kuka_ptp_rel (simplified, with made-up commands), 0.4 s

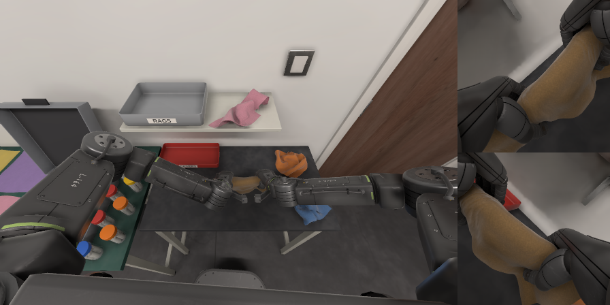R joints 68 42 -114 111 4 -51 99, 470 -98 90, 11 12 -99, 96 25 14, 7, tips 13 31 103, 18 54 105, 4 49 103, -10 48 102, -23 51 92. L joints 72 22 -121 108 11 -71 118, 457 18 90, 13 -9 -99, -99 3 -14, 22, tips 14 -22 104, 17 -58 104, 3 -55 104, -11 -56 102, -24 -64 91. Torso joints 845. Base. Camera 130 2 709, 63 4 -78, 6 -100 0

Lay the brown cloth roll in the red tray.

R: PTP_REL {A1 -0.01, A2 0.06, A3 -0.01, A4 0.06, A5 -0.05, A6 0.01, A7 0.02}
R: GRIP(0.0)
L: PTP_REL {A1 0.00, A2 -0.04, A3 0.00, A4 0.02, A5 0.01, A6 -0.07, A7 0.00}
L: GRIP(7.7)
SET_base({forward 5.1, left 5.5, turn_left 2.08})
